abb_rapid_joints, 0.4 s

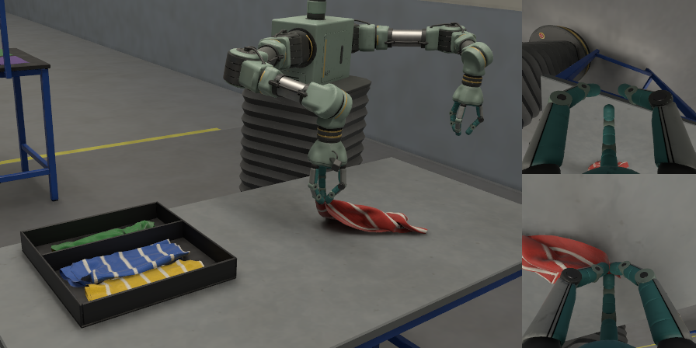R joints 98 80 -107 82 -117 97 -40, 409 -601 89, 0 0 -100, -98 -19 0, 3, tips 0 -9 146, 8 5 146, -9 5 146. L joints 95 25 -97 87 -116 105 58, 530 107 134, -6 0 -100, 87 49 -5, 31, tips 0 24 147, 20 -11 147, -21 -12 147. Torso joints 394. Base. Camera 1041 -1871 655, -51 79 -34, 83 55 4
T_ROB_R: MoveAbsJ [97.6,80.5,-106.9,81.5,-116.8,96.7,-39.6], vmax, fine, tool0;
T_ROB_R: g_MoveTo 2.8;
T_ROB_R: Set_thumb [0.0,-8.7,146.3];
T_ROB_R: Set_index [7.7,4.7,146.4];
T_ROB_R: Set_middle [-9.2,5.0,146.5];
T_ROB_L: MoveAbsJ [94.6,24.6,-96.7,87.2,-115.6,104.9,58.4], vmax, fine, tool0;
T_ROB_L: g_MoveTo 30.9;
T_ROB_L: Set_thumb [0.0,23.6,146.8];
T_ROB_L: Set_index [19.9,-11.4,146.9];
T_ROB_L: Set_middle [-20.6,-11.9,146.9];
Set_torso [394.0];
Set_base [0.0,0.0,0.0];

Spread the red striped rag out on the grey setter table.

T_ROB_R: MoveAbsJ [96.8,87.9,-106.2,88.0,-119.1,96.6,-33.2], vmax, fine, tool0;
T_ROB_R: g_MoveTo 30.2;
T_ROB_R: Set_thumb [0.0,16.8,129.5];
T_ROB_R: Set_index [-23.5,-13.6,119.7];
T_ROB_R: Set_middle [22.5,-12.9,119.7];
T_ROB_L: Set_thumb [0.0,23.7,146.8];
T_ROB_L: Set_index [19.2,-11.6,146.8];
T_ROB_L: Set_middle [-20.2,-11.5,146.8];
Set_base [0.0,0.2,0.0];
